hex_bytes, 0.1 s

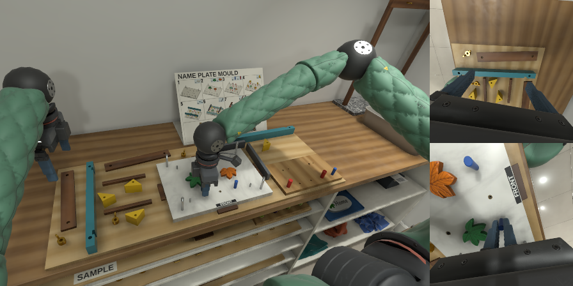R 22 591 524, 0 100 -1, 21 -1 -98, 11. L -373 463 482, 0 100 0, -20 0 98, 110. Camera 647, 6 60 80, 100 -9 0

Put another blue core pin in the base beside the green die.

800800800800800800D01800800800800800800000
